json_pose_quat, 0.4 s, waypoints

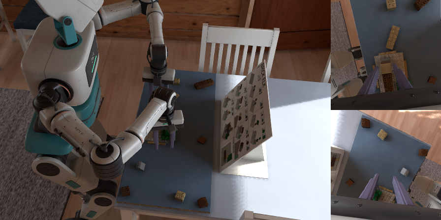R 417 -196 143, 0 2 -100, -99 -17 0, 45. L 385 77 108, 0 0 -100, 99 -11 0, 46. Base. Camera 438 -1028 1224, -1 68 -73, 100 3 1
{"right": {"position": [0.417, -0.196, 0.143], "rotation": [0.006, -0.765, 0.644, 0.006], "gripper": 0.045}, "left": {"position": [0.385, 0.077, 0.108], "rotation": [0.002, 0.746, 0.666, -0.001], "gripper": 0.046}, "base": [0.000, 0.000, 0.000]}

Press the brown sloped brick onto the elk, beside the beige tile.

{"right": {"position": [0.486, -0.241, 0.134], "rotation": [0.010, -0.897, 0.441, 0.001]}, "left": {"position": [0.386, 0.077, 0.108]}}
